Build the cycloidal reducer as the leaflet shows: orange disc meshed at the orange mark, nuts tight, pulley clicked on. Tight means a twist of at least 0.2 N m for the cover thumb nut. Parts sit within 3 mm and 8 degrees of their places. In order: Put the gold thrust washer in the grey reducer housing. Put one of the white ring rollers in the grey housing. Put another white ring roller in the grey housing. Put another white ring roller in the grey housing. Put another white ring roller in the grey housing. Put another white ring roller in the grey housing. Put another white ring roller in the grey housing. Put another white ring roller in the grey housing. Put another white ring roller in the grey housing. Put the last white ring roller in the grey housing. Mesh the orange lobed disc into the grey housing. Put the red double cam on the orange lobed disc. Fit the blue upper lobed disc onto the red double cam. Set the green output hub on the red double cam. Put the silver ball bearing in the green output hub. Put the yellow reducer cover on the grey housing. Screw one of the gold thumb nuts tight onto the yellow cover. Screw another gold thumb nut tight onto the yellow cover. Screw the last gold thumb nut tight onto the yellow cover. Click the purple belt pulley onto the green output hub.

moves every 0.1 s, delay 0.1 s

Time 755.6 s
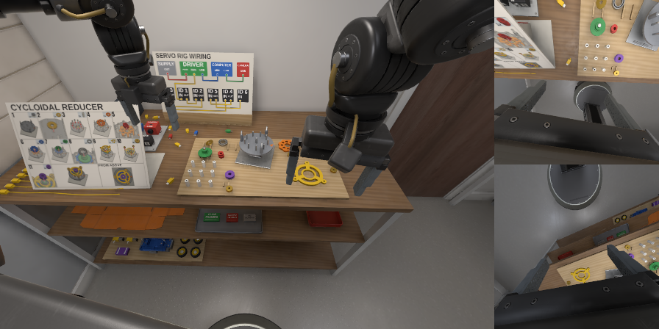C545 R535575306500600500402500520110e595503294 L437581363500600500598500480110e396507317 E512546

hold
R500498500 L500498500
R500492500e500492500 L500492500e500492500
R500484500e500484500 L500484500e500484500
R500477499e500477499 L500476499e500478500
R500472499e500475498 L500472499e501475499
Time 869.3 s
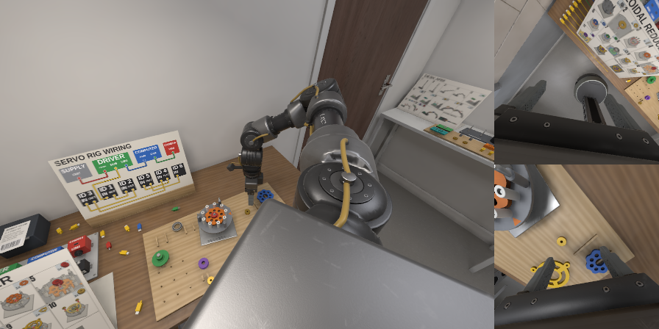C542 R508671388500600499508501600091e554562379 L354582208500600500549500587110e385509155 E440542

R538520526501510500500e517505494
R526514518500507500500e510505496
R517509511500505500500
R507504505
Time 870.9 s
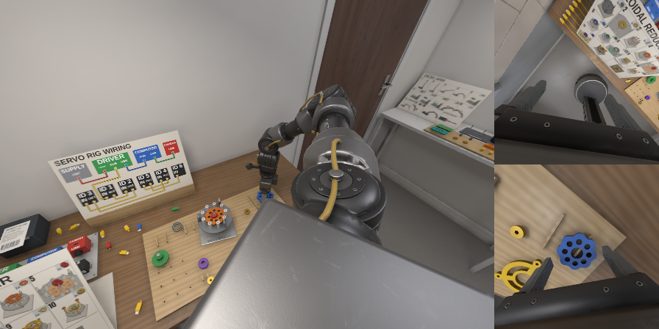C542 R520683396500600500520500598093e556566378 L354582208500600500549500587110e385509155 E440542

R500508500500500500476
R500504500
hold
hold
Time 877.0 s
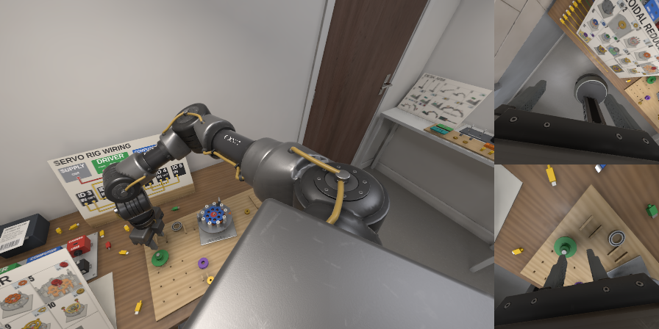C542 R418670329500600500509500600038e462573354 L354582208500600500549500587110e385508155 E440542

R481510489
R491504496
hold
hold
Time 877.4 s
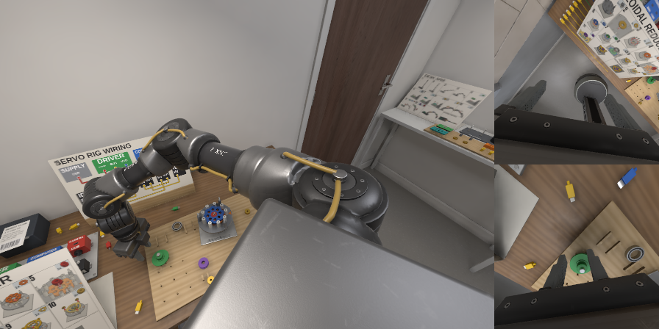C542 R410673324500600500509500600038e458575348 L354582208500600500549500587110e385508155 E440542

R501500500
hold
R502500499
R505500500
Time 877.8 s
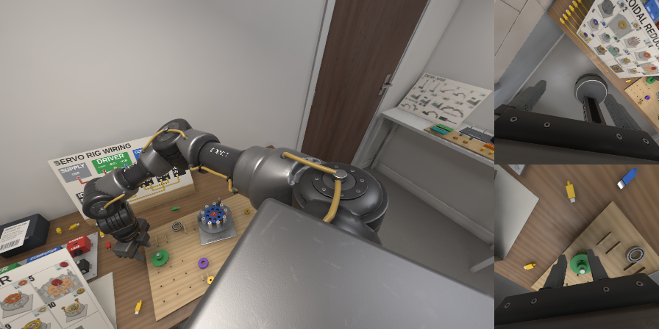C542 R411674324500600500509500600038e458575349 L354582208500600500549500587110e385508155 E440542

R512500500
R520500500
R523502499
R522506499
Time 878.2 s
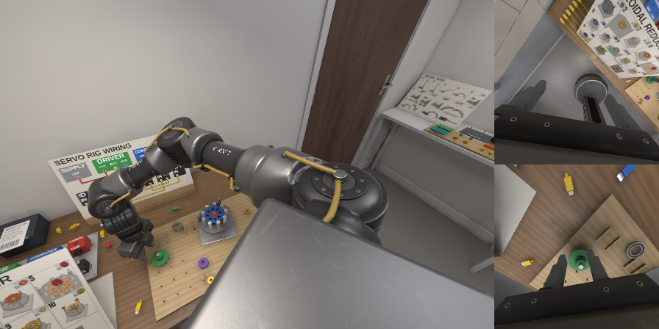C542 R417674324500600500509500600038e462575353 L354582208500600500549500587110e385508155 E440542

R516510499
R508515499
R503515499e500506497
R501511500
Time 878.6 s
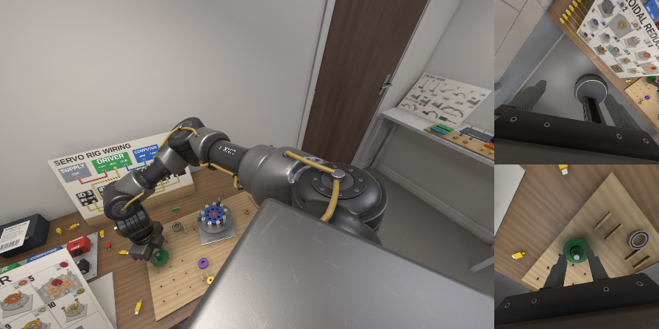C542 R422678324500600500509500600038e464579354 L354582208500600500549500587110e385508155 E440542

R500506500500500500481
R500503500
hold
hold
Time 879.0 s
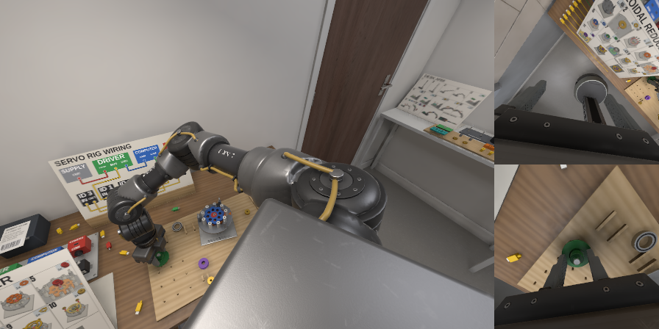C542 R422681324500600500509500600038e464580353 L354583208500600500549500587110e385509155 E440542

hold
hold
hold
hold
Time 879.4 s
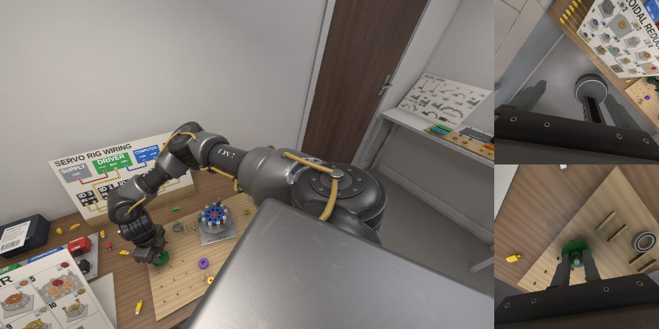C542 R422681324500600500509500600023e464580354 L354583208500600500549500587110e385509155 E440542

R500495500
R501487500500500500495
R505478503
R512471508
R521466516500499500500
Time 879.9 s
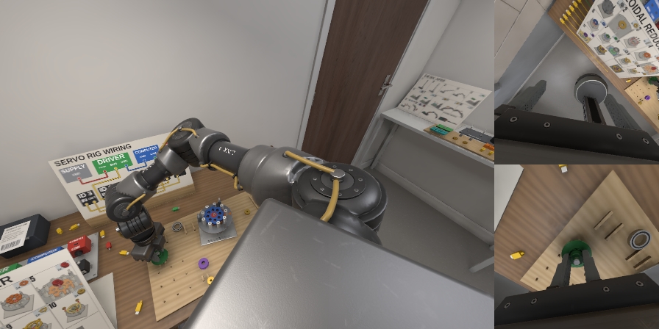C542 R424674325500600500509500600023e467575357 L354583208500600500549500587110e385509155 E440542

R532464524
R538463529
R540463530499499500500
R542465531
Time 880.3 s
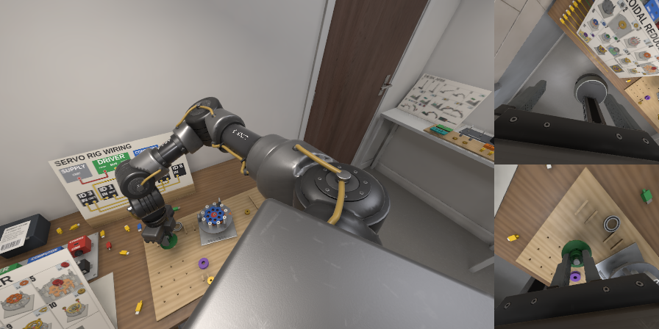C542 R435661335499600500508500600023e481564370 L354583208500600500549500587110e385509155 E440542

R543470532500499499500e548474524
R545478535e550473521
R547488536500499499500e554480518
R545502534e552494514
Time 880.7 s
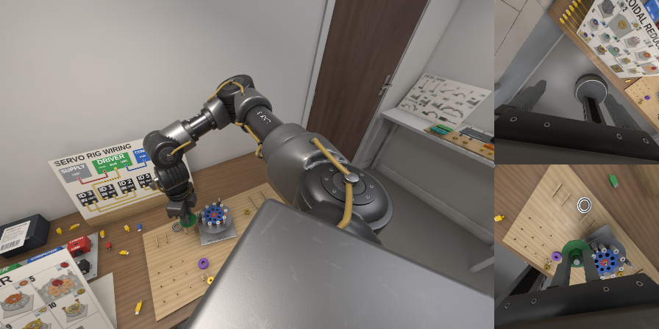C542 R453650348500600500507500600023e502555379 L354582208500600500549500587110e385509155 E440542

R538518528500499500500e542509509
R526524520500499500500e529517505 Le500499501
R515522511
R506513505
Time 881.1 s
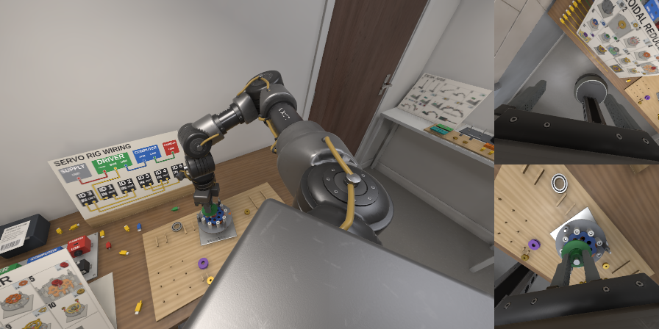C542 R466656358500600499506501600023e515559381 L354582208500600500549500587110e384509155 E440542

R502506501
hold
hold
hold
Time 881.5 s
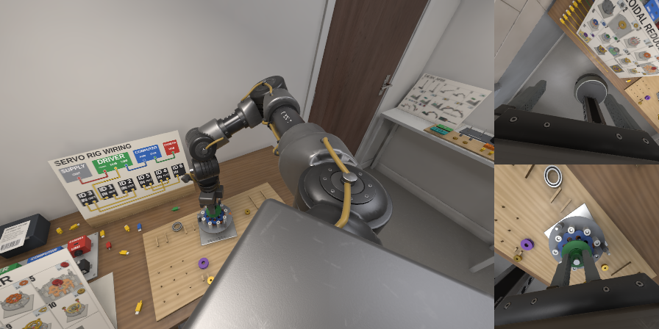C542 R467659359500600500506500600023e516560382 L354582208500600500549500587110e385509155 E440542

hold
R500500500
R500501500
R500503500
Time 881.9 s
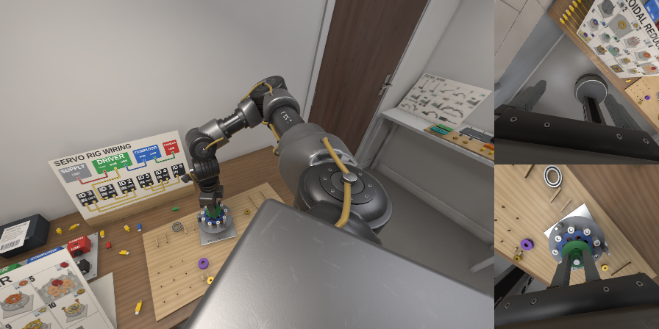C542 R467659359500600500506500600023e516560382 L354582208500600500549500587110e385509155 E440542

R500505500
R500506500
R500506500
R500505500
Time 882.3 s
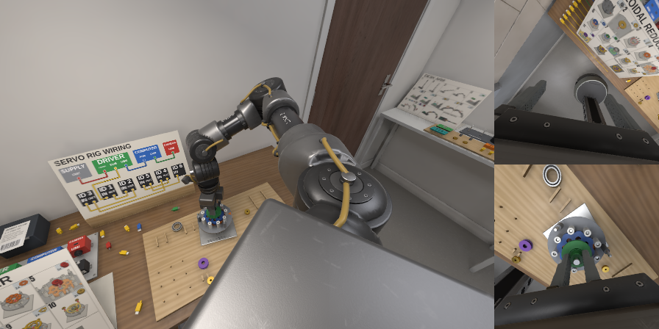C542 R467661359500600500506500600023e515562381 L354582208500600500549500587110e385509155 E440542

R501505499
R501505499
R500505500
R500503500
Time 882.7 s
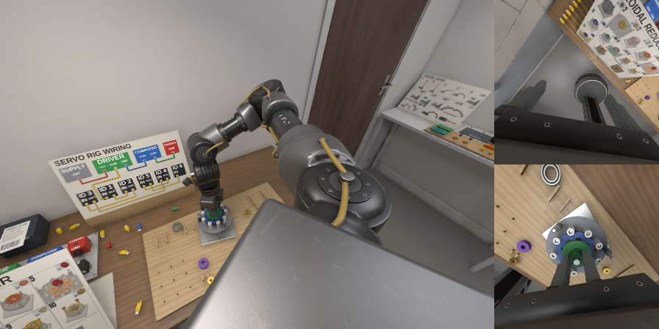C542 R467663359500600500506500600023e515563381 L354582208500600500549500587110e385509155 E440542

hold
hold
R500500500500500500515
R500500500500500500507
hold
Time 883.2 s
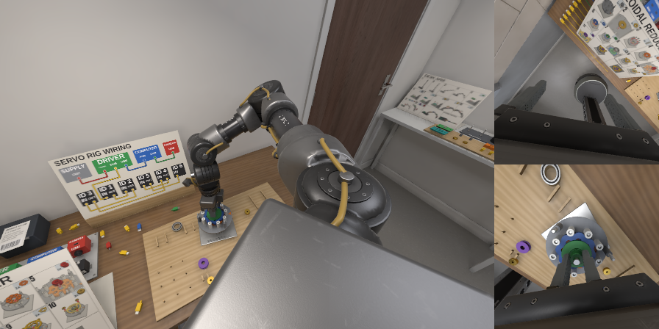C542 R467664359500600500506500600029e515563381 L354582208500600500549500587110e385509155 E440542

hold
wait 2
R501492500
R500484500500500500504
R494477499
